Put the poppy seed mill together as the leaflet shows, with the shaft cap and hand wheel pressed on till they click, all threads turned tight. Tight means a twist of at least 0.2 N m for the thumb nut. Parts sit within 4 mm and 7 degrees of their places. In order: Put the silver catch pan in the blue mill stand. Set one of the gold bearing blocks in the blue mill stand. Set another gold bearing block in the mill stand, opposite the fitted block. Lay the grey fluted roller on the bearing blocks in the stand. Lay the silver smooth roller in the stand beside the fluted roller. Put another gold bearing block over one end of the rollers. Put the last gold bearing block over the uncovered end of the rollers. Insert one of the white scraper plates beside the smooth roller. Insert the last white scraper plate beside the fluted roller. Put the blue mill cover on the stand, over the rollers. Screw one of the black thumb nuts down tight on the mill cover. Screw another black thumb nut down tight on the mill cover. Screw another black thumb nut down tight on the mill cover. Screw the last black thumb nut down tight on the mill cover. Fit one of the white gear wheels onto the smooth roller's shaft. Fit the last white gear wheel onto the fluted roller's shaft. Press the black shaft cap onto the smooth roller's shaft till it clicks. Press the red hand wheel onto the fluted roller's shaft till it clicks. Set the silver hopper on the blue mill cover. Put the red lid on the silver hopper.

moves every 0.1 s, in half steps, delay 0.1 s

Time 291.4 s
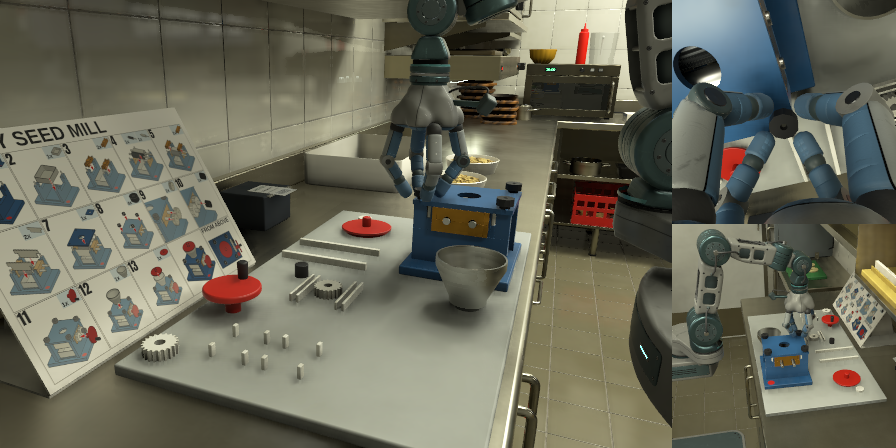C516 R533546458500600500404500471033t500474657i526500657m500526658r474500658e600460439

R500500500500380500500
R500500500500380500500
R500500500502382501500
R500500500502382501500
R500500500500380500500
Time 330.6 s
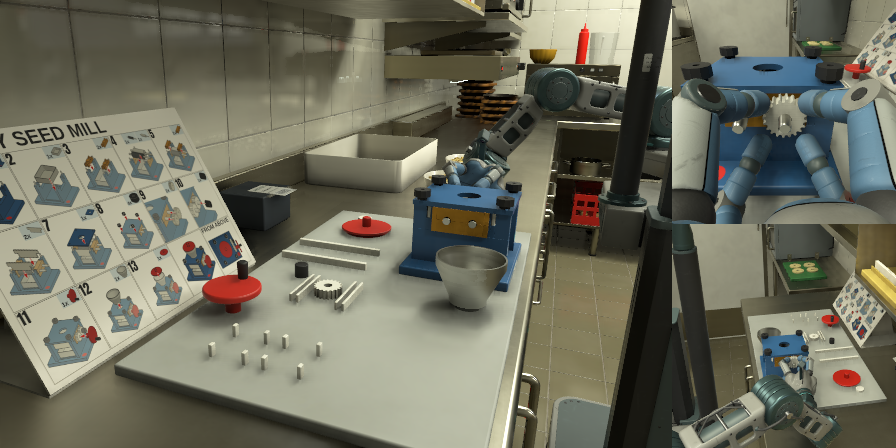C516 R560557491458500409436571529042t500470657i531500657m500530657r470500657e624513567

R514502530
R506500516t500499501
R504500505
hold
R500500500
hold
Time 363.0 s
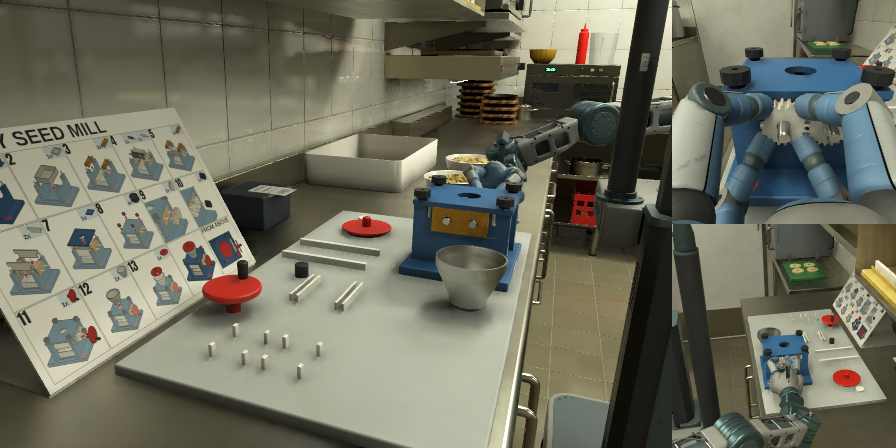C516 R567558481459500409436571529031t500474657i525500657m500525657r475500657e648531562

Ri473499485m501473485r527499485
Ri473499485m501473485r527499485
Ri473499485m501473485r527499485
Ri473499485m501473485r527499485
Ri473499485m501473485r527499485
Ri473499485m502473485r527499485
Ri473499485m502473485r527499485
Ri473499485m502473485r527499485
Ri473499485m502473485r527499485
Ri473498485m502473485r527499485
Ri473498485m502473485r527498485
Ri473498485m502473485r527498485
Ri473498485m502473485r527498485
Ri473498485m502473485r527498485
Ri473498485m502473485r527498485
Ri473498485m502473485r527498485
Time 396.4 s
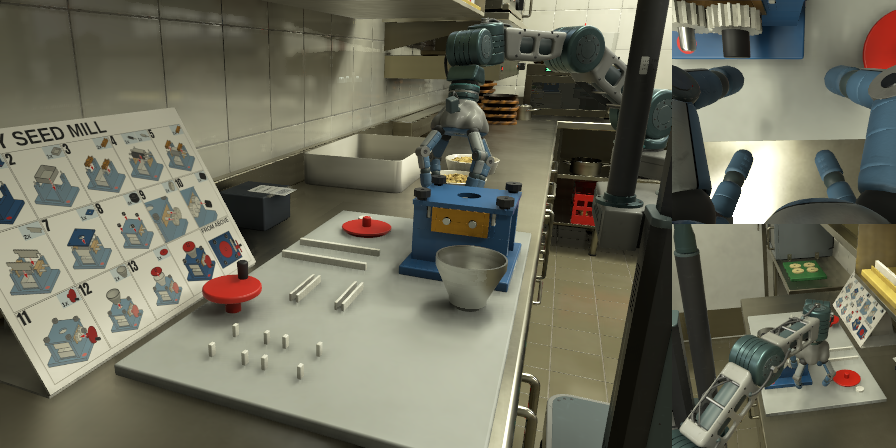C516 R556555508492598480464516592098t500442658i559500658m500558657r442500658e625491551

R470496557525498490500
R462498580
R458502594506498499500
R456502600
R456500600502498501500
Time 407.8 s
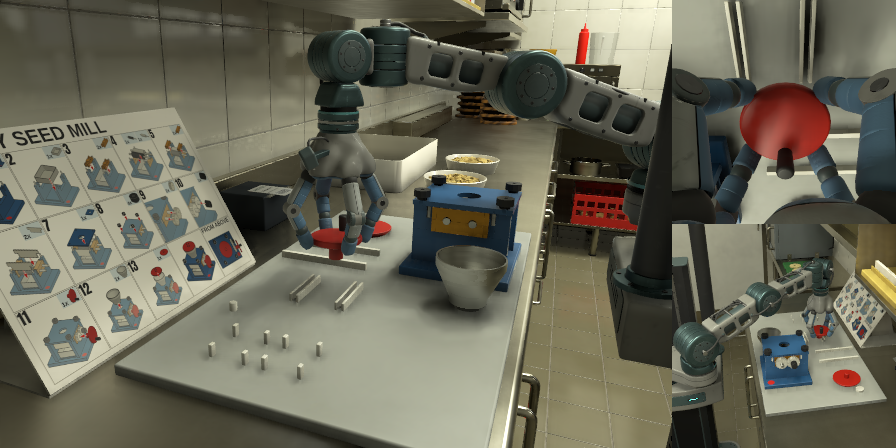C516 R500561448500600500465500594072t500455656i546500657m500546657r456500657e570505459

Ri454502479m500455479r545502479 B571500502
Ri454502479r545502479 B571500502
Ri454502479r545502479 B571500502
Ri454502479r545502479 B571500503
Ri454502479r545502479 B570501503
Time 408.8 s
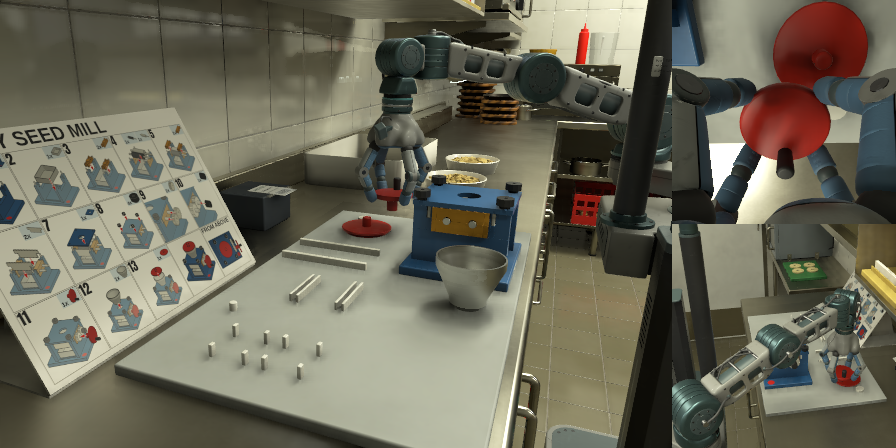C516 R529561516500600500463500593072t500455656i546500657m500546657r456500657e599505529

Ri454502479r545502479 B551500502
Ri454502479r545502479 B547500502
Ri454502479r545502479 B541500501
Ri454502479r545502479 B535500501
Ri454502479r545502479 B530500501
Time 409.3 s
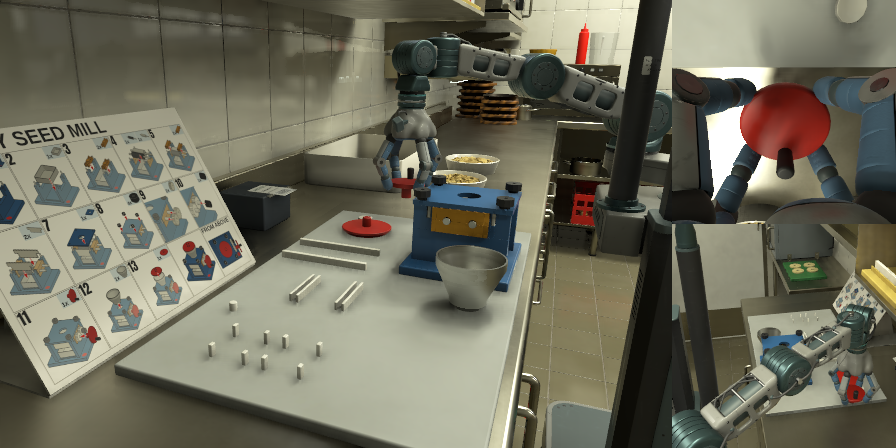C516 R539561541500600500463500593072t500455656i546500657m500546657r456500657e609505554

Ri454502479r545502479 B524500501
Ri454502479r545502479 B518500501
Ri454502479r545502479 B511500500
Ri454502479r545503479
Ri454503479r545503479
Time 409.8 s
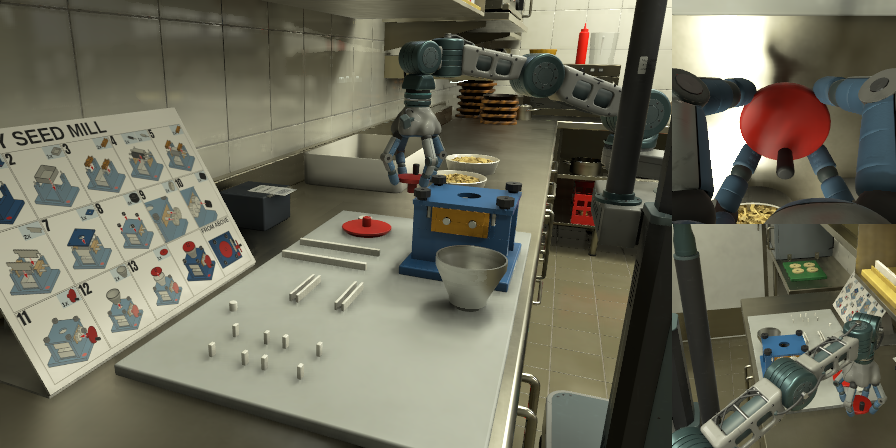C516 R544561552500600500462500593072t500455656i546500657m500546657r456500657e613505565

Ri454503479r545503479
Ri454503479r545503479
Ri454503479r545503479
Ri454503479r545503479
Ri454503479r545503479
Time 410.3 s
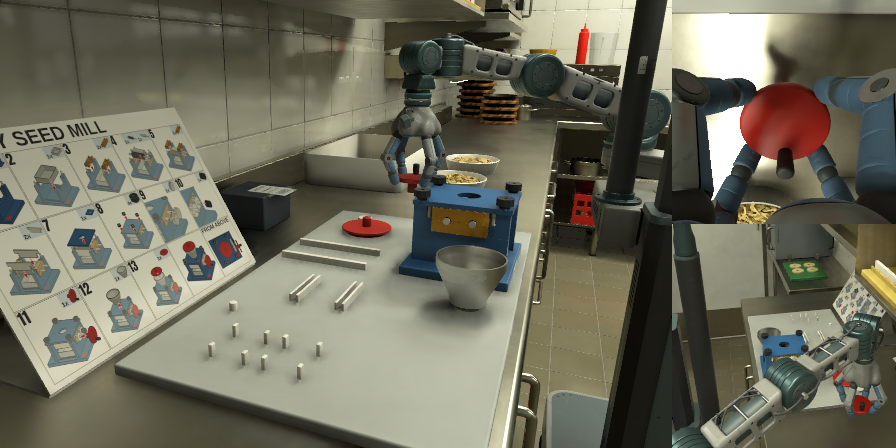C516 R544561552500600500463500593072t500455656i546500657m500546657r456500657e613505565

Ri454503479r545503479
Ri454503479r545503479
Rt500529490i454503479r545503479
Ri454503479r545503479
R503498495i454503478r545503479
R507496486i454503478r545503479
R515494469i454503479r545503479
R524492452i454503479r545503479
R535488432500502500500i454503479r545503479
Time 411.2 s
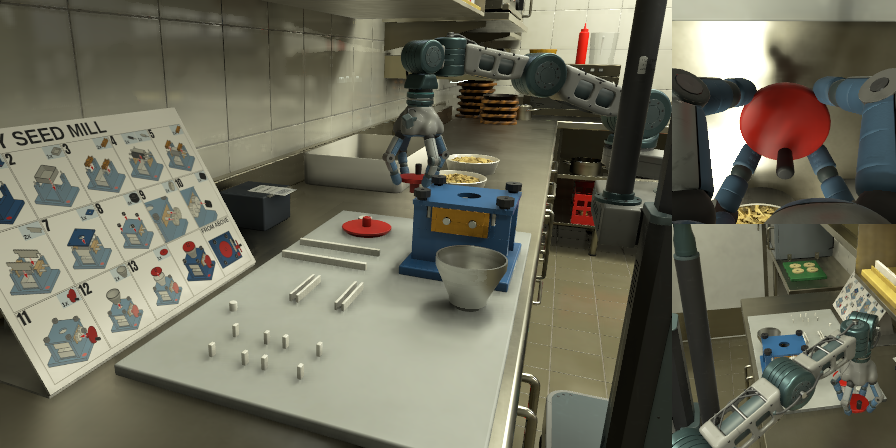C516 R545561548500600500462500593072t500455657i546500657m500546657r456500657e614505564

R544484414i454503479r545503479
R548482405i454503479r545503479
R549482403i454503479r545503479
R548484405498502499500i454503479r545503479
R547486409496502499500i454503479r545503479
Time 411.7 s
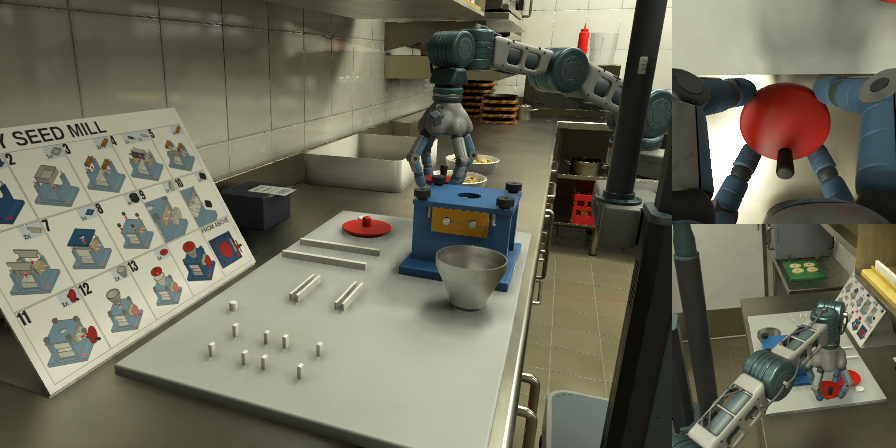C516 R556557526499600500463500593072t500455657i546500657m500546657r456500657e621502554

R543488420491500503500i454503479r545503479
R536492438480500509500i454503479r545503479
R527498458470502514500i454503479r545503479e549460527
R521504478459500516500i454503479r545503479e555476551
R517508489451500520500i454503479m500454479r545503479
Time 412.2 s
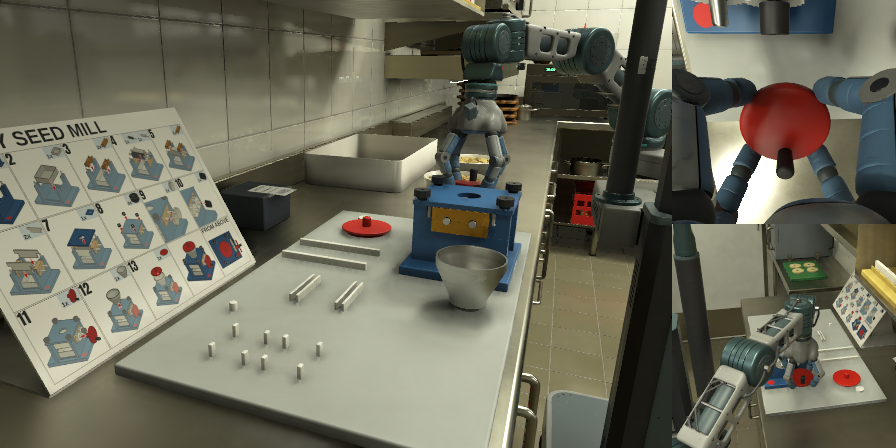C516 R566555506493599487464510593072t500455657i546500657m500546657r456500657e632492550

R515508495447500523500i454503479r545503479
R515508495445498522500i454503479r545503479
R512506496445498522500i454503479r545503479
R512508496445500522500i454503479r545503479
R513508494446500524500i454503479r545504479
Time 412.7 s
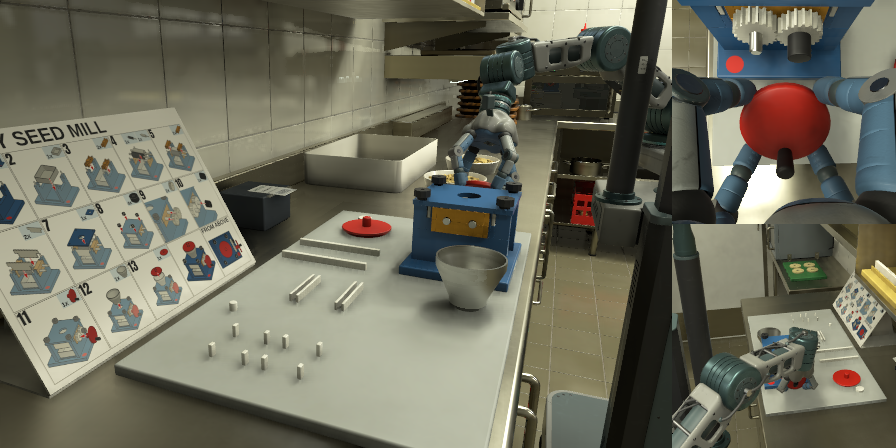C516 R569557502476580446459542581072t500455657i546500657m500546657r456500657e648491563

R512508493446500524500i454504479r545504479e522546529
R510508495447498523500i454504479r545504479
R510508495447498523500i454504479r545504479
R510508495446500524500i454504479r545504479
R509506494448502521500i454504478r545504479
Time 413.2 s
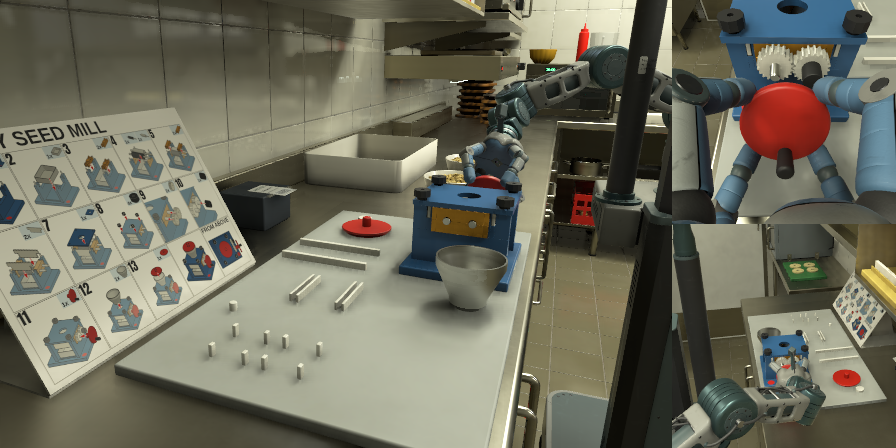C516 R572557499462536415446566552072t500455657i546500657m500546657r456500657e652506571

R505504492455500518500i454504478r545504479
R502504487466500516500i454504478r545504479
R497504486476500511500i454504478m500454478r545504479
R497500486486500507500i454504478r545504479
R497500491492500505500i454504478r545504479
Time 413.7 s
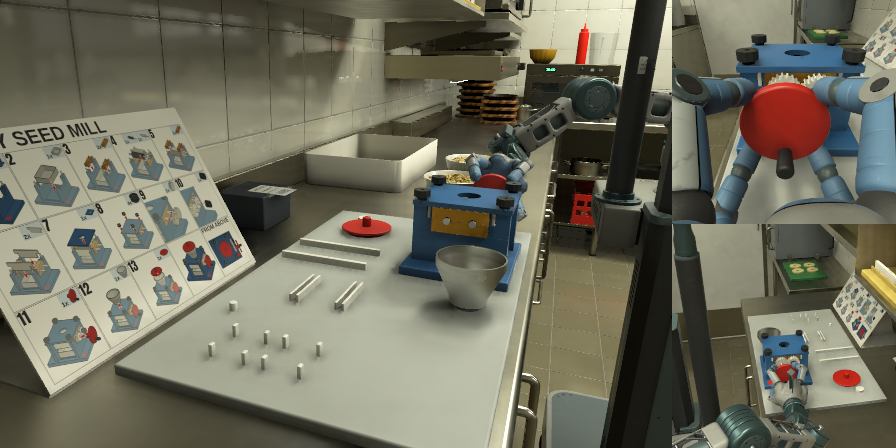C516 R573558495459503409437571531072t500455657i546500657m500546657r456500657e647520572

R497500493496500502500i454504478r545504479
Ri454504478r545504479
Ri454504478r545504479
Ri454504478r545504479
Ri454504478r545504479
R501498498i454504478r545504479
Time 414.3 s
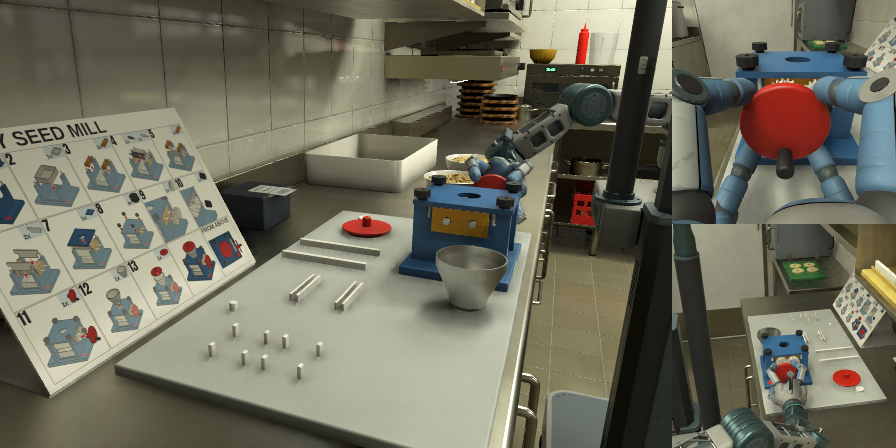C516 R572558494459500409436571529072t500455657i546500657m500546657r456500657e646522572

R501498496i454504478r545504479
R498498492i454504478r545504479
R496498488i454504478r545504479
R496498488i454504478r545504479
R498500489i454504478r545504479e500506493
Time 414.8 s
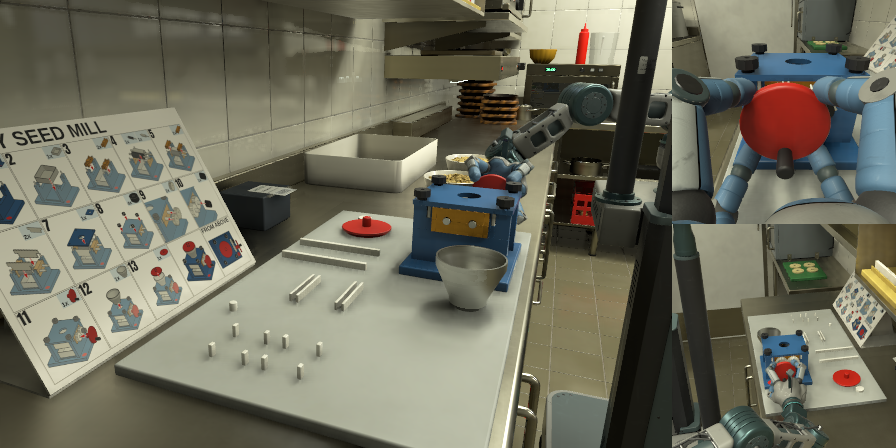C516 R572557492459500409436571529072t500455657i546500657m500546657r456500657e646521571

R498498492t500528490i454504478r545504479e503504495
R499498494i454504478r545504479
Ri454504478r545504479
Ri454504478r545504479
Ri454504478r545504479
R499498497i454504478r545504479
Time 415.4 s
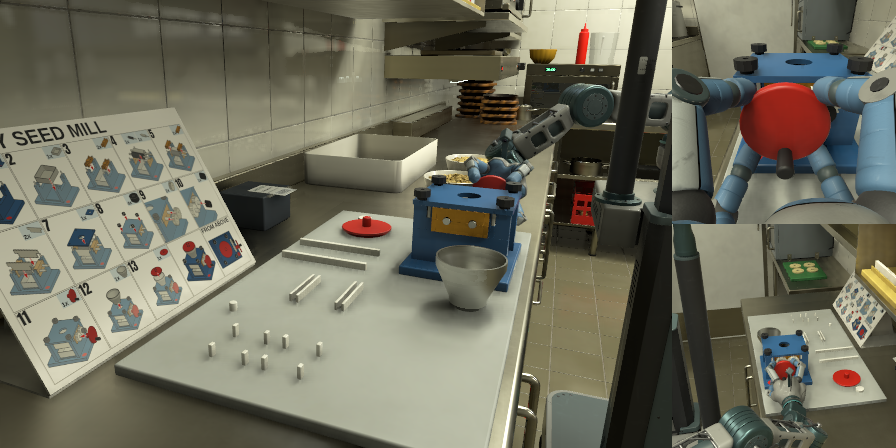C516 R571557491459500409436571529072t500455656i546500657m500546657r455500657e646522570

R497498493i454504478m500453478r545504479
R496498488i454504478r545504479
R495498485i454504478r545504479
R494498484i454504478r545504479
R495498485i454504478r545504479
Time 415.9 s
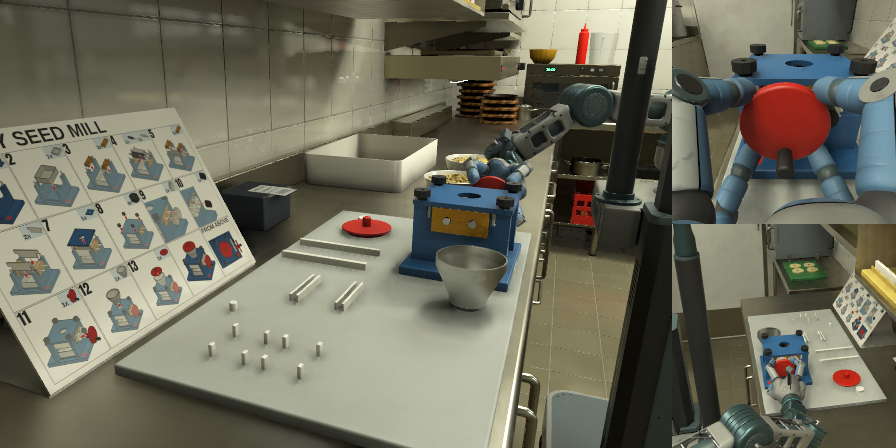C516 R570557488459500409436571529072t500455656i546500657m500546657r455500657e644522569

R495498485i454504478m500454478r545504479
R497498483i454504478r544504479
R495498485i454504478m500455479r544504479
Ri454504478r544504479
Ri454504479r544504480
R497498483i454504478r544504479
Ri454504478r544504479
Rt500530489i455500480m500456480r545500479
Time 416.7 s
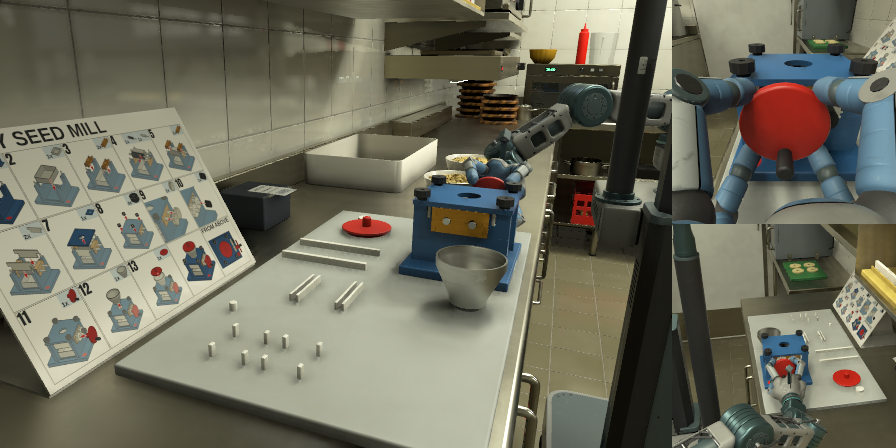C516 R570558488459501409436571530072t500455656i546500657m500546657r455500657e644522568

hold
hold
hold
hold
R497498483
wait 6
R499498487
R500498493
R503498499
R506498506
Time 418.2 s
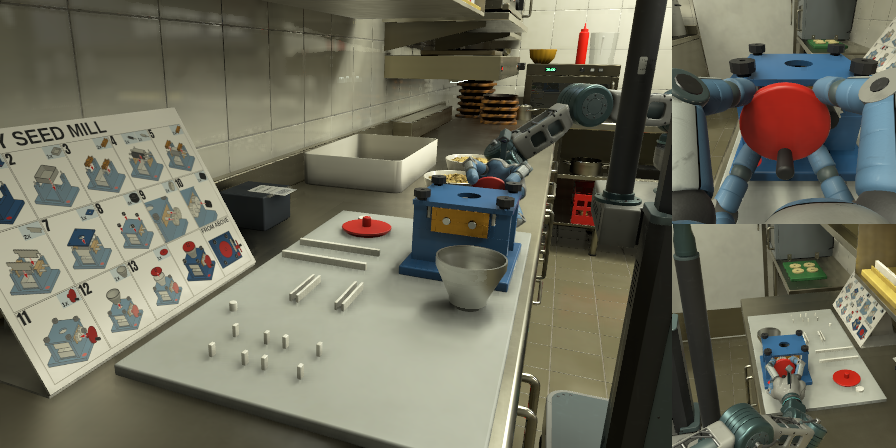C516 R570558488459501409436571530072t500455656i546500657m500546657r456500657e644522568

R508498510
R508498513
R505498510
hold
hold
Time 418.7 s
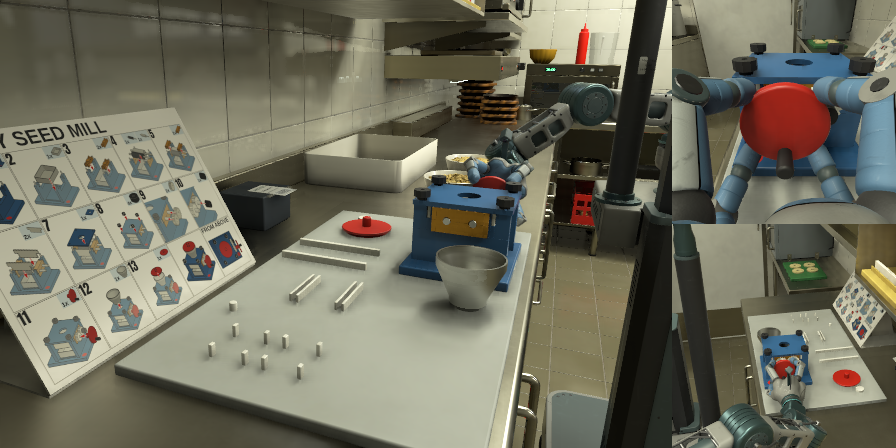C516 R571558490459501409436571530072t500455657i546500657m500546657r456500657e645521569

hold
hold
hold
R504498505
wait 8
R501498503
R498498499
R498498496
R498498492
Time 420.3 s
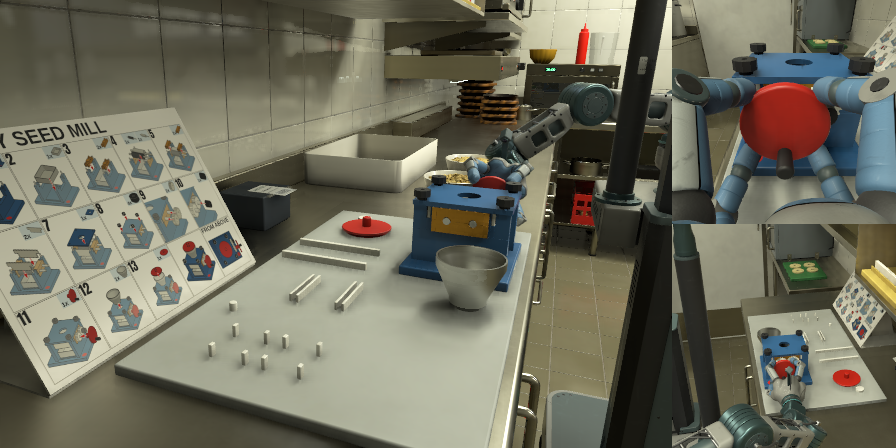C516 R571558490459501409436571530072t500455656i546500657m500546657r456500657e645521569

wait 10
Rt500525492i463500486m500463486r537500485
Rt500510498i485500497m500485497r515500497
Rt500499500i501500500m500501500r499500500
Rt500497500i503500500m500503500r497500500
Rt500495500i505500500m500504500r496500500
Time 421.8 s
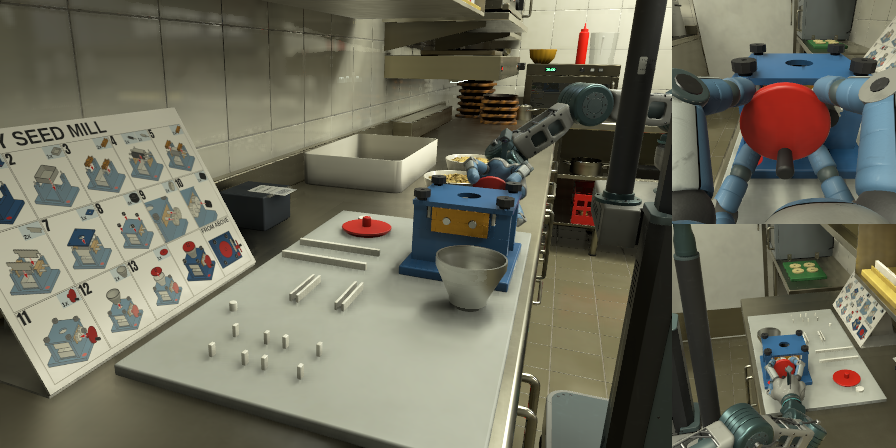C516 R570557489459501409436571530075t500454657i548500657m500548657r454500658e645521569

Rt500491500i508500500m500508500r490500500
Ri506500500m500508500r490500500
Rt500495501m500506500r494500500
Rm500502500
Rm500499500
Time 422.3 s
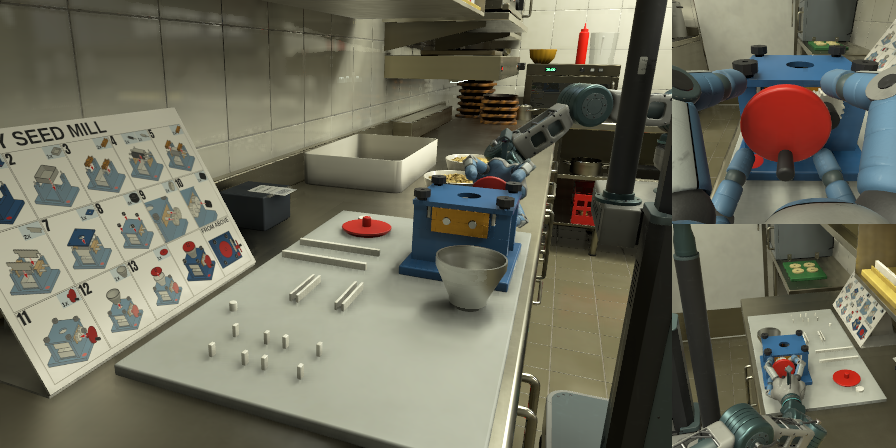C516 R570557489459500409435571529093t500444658i555500657m500556657r444500658e644522569

hold
R501500503
R503500509
R509500520
R513500528
R511500527
R510500521e512506510
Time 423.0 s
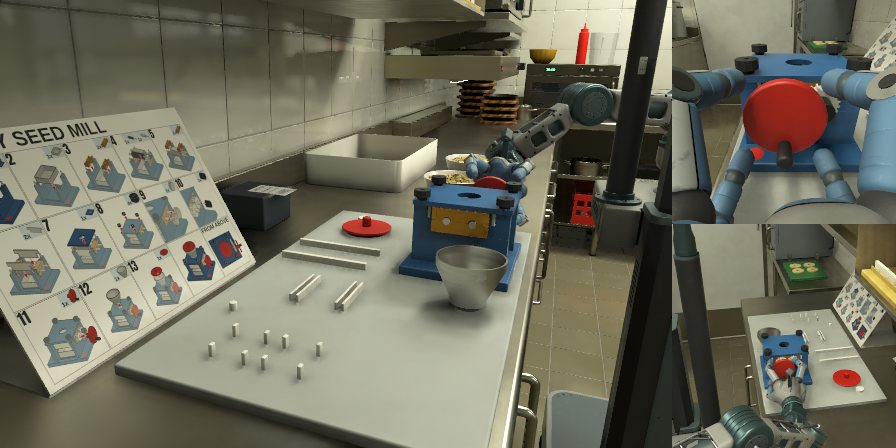C516 R572557493459500409436571529093t500444658i555500657m500556657r444500658e646521571

R505500510
R502500504
hold
hold
R502498504t500495500i505500500m500505500r496500500
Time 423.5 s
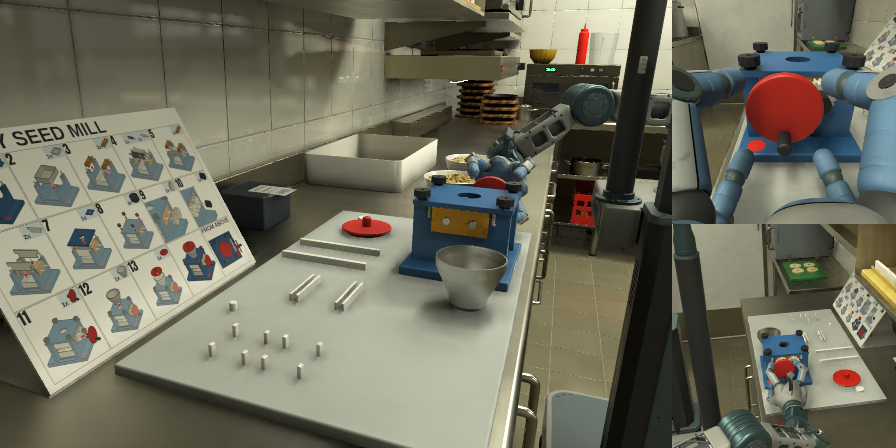C516 R573557495459500409436571529093t500444658i555500657m500556657r444500658e647522572

R505498508504500498500t500488500i512500500m500512500r489500500
R507498514510502495500
R508496517520502491500
R507494514533500486500
R505492510541500481500
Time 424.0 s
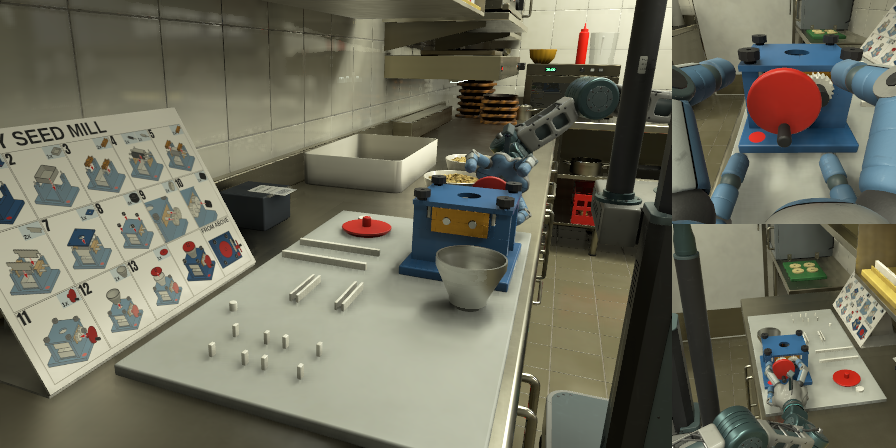C516 R575557498458508409438570535114t500433658i566500657m500566657r434500658e650516573

R505490508548500478500
R503488507553500477500
R501484503554500476500e521430471
R501482503555500474500
R502480501554500476500
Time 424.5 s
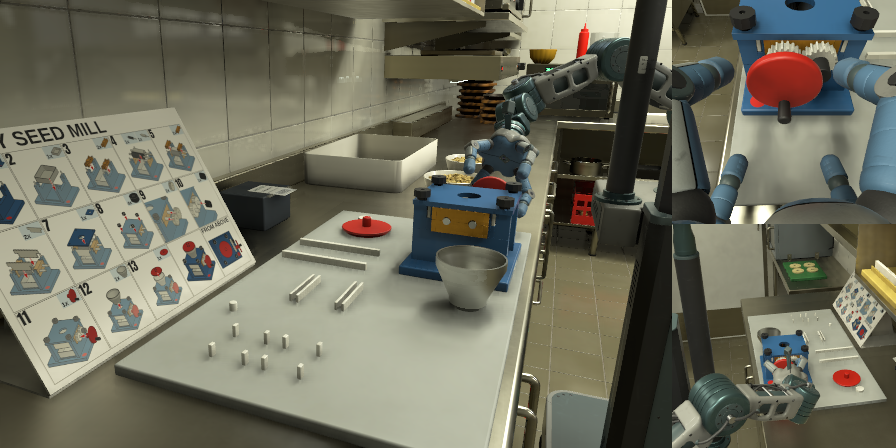C516 R576556501466557425453558566116t500432658i567500657m500567657r433500658e658492566

R499478502554500476500
R500476500554500476500
R498474499556500477500
R499474497556500477500
R501474496553500477500
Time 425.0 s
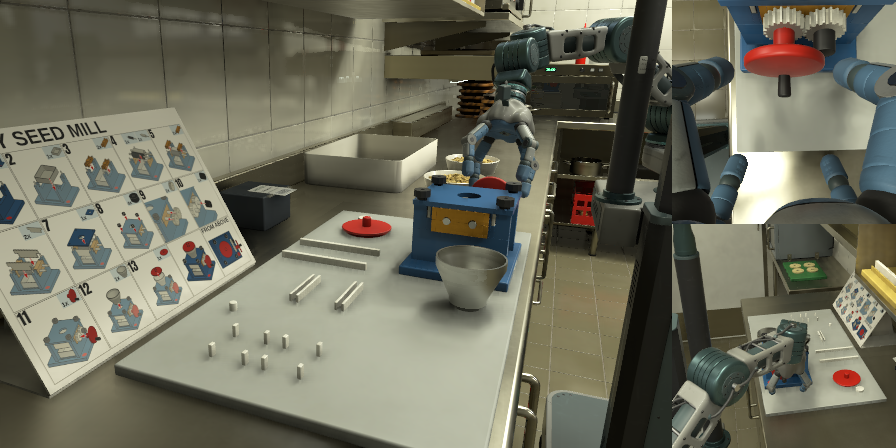C516 R576551502483591462463530588116t500432658i567500657m500567657r433500658e648485557

R498470489549500480500
R495464478544498481500
R492460454532496487500
R488460435520494491500
R490462424510494495500
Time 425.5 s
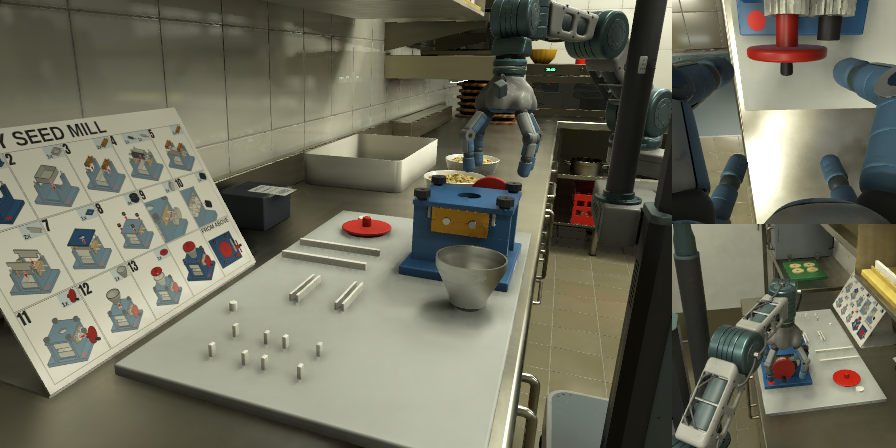C516 R576543499498600495465504594116t500432658i567500657m500567657r433500658e634484545

R488466423506494499500
R491476441502494501500
R492484464
R495492485
R499496494
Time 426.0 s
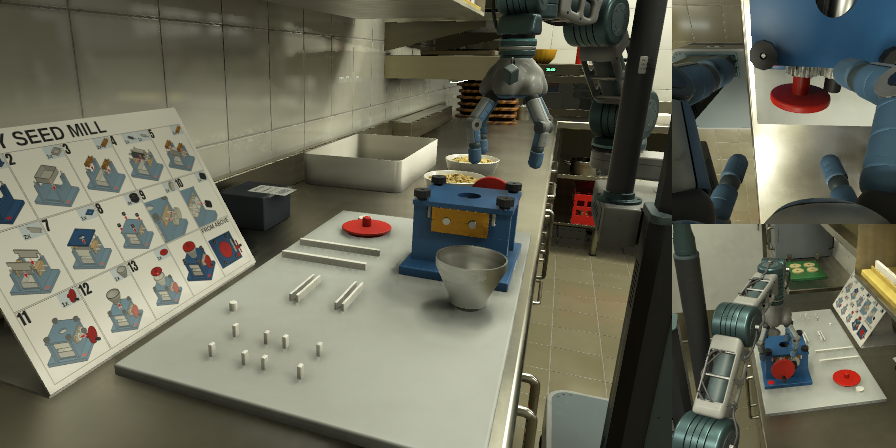C516 R573535483501600500461500592116t500432658i567500657m500567657r433500658e626478530

hold
hold
hold
hold
Re484504502
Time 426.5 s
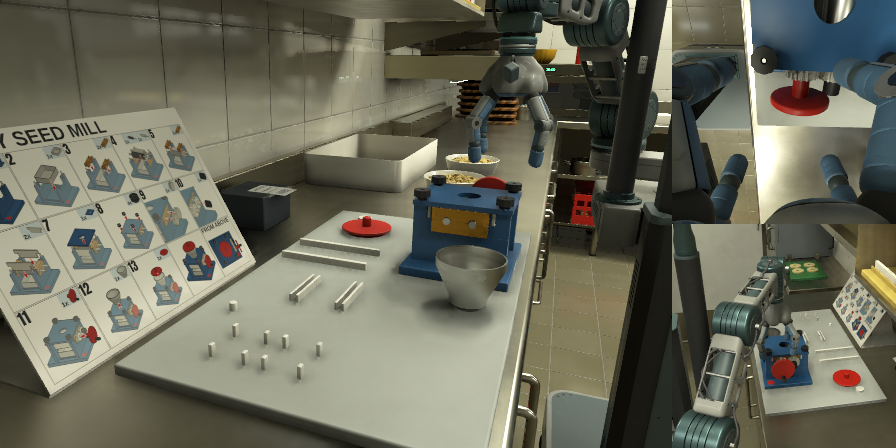C516 R573535483500600500461500592116t500432658i567500657m500567657r433500658e626478530

hold
hold
Re489496498
hold
hold
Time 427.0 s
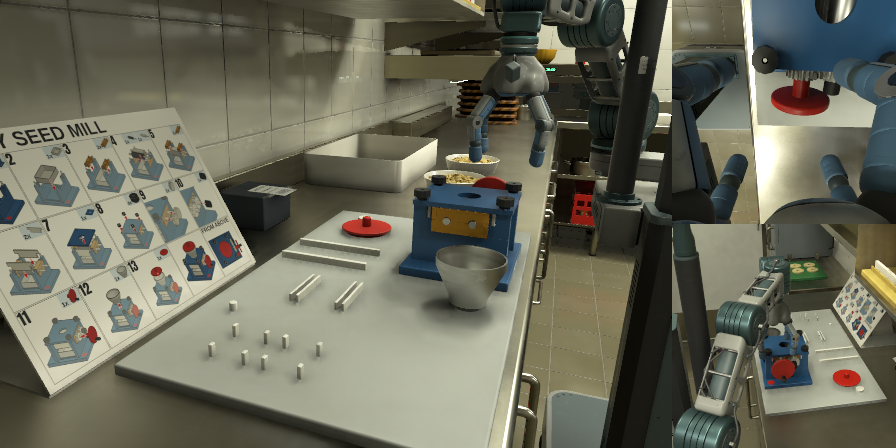C516 R573535483500600500460500592116t500432658i567500657m500567657r433500658e624479530

hold
hold
hold
hold
B494500500
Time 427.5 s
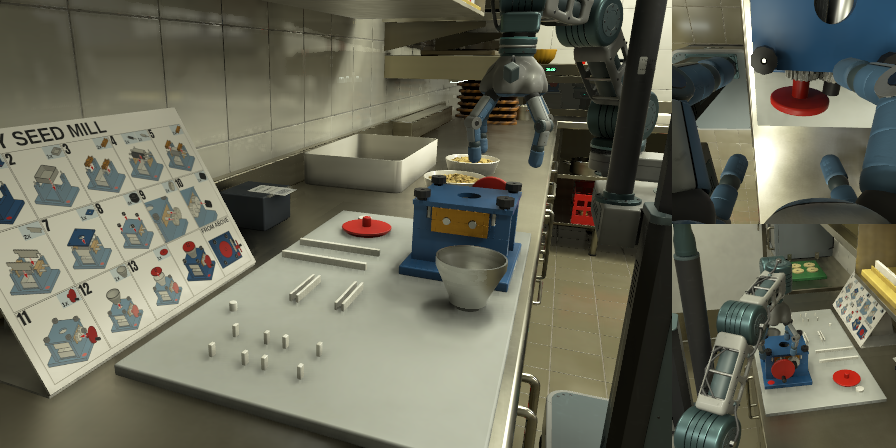C516 R573535483500600500461500592116t500432658i567500657m500567657r433500658e623478530

R500500500 B482500499
B470500498
B460500498
B451500498
B444500497
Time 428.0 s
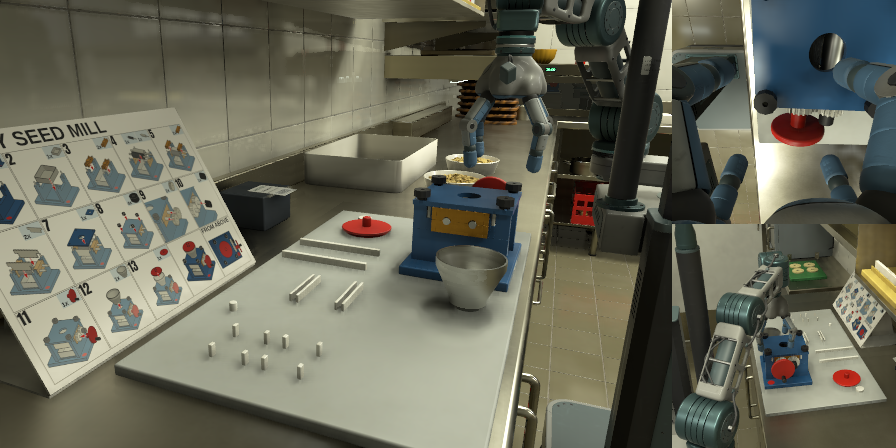C516 R568535470500600500461500592116t500432658i567500657m500567657r433500658e619478519

B439500497
B437500497
B437500497
B440500497
B446500497
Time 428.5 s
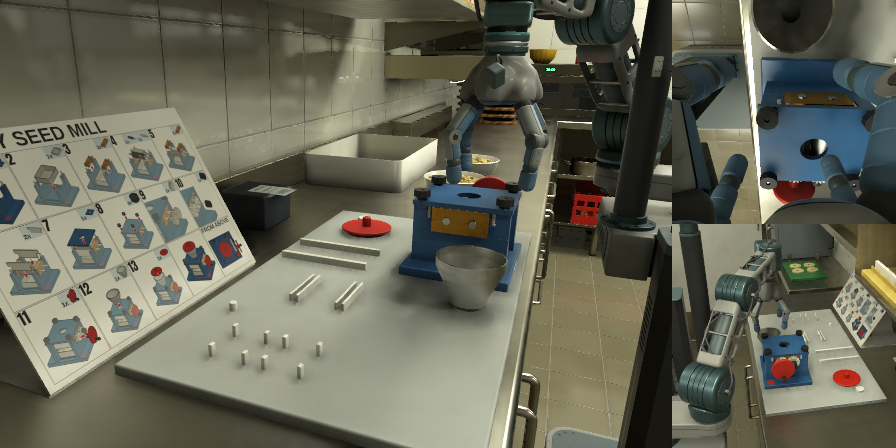C516 R553535436500600500462500592116t500432658i567500657m500567657r433500658e604478483

B454500497
B464500498
B475500499
B487500500
hold
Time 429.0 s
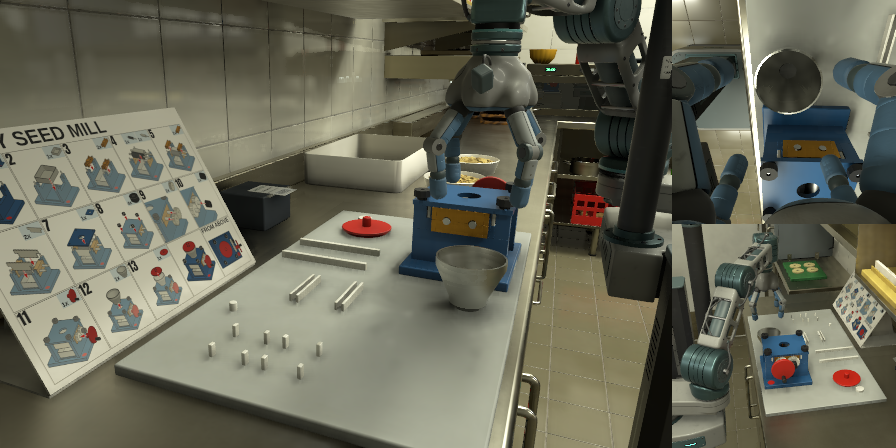C516 R546535421500600500463500593116t500432658i567500657m500567657r433500658e597478467

hold
hold
hold
R497510501 B500500500
R496524502
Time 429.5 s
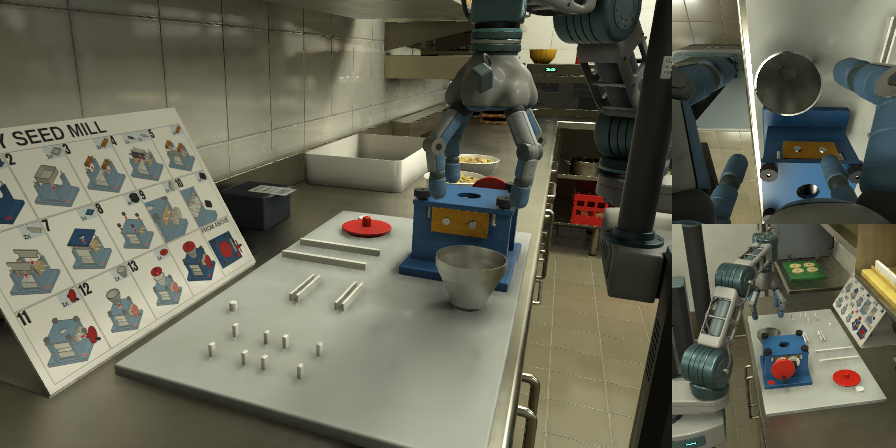C516 R546536421500600500463500593116t500432658i567500657m500567657r433500658e597479467

R495546504
R495564504
R496578502
R498582499
R501574498
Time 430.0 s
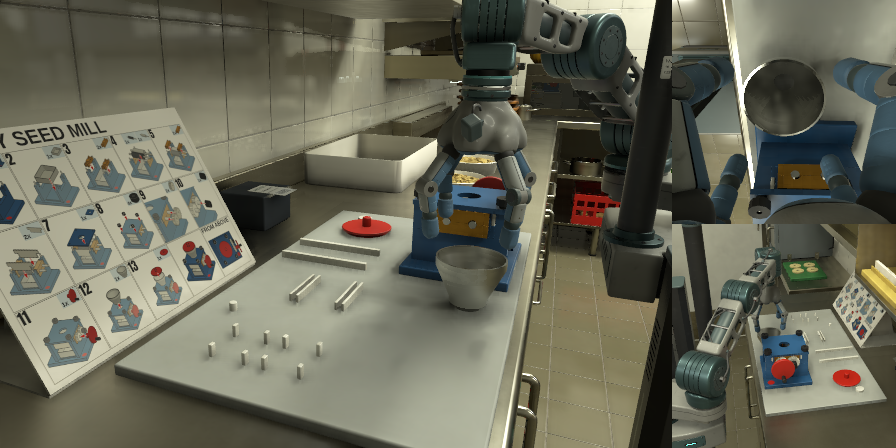C516 R545553422500600500463500593116t500432658i567500657m500567657r433500658e594496468

R502560501
R500538500
R500520500
hold
hold
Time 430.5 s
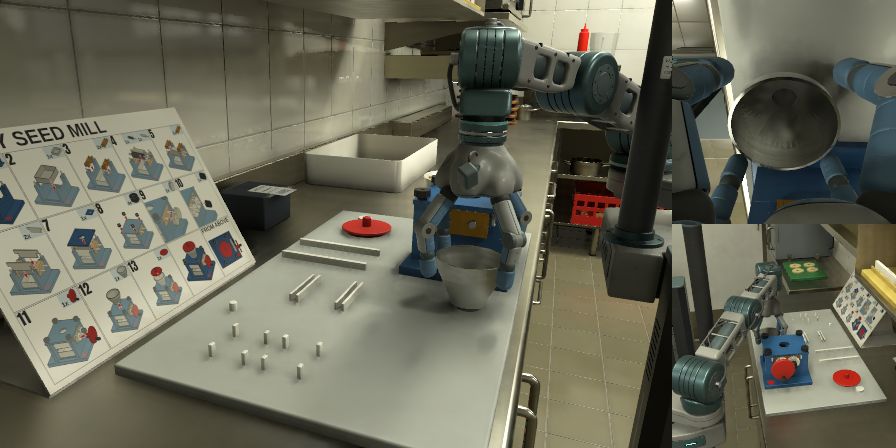C516 R545562422500600500463500593116t500432658i567500657m500567657r433500658e594506469

hold
R500500500t500504500i495500500m500494500r505500500
hold
Rt500504500i495500500
Rt500504500i495500500m500495500r505500500
Rt500504500i495500500m500495500r505500500
Rt500504500i495500500m500495500r505500500
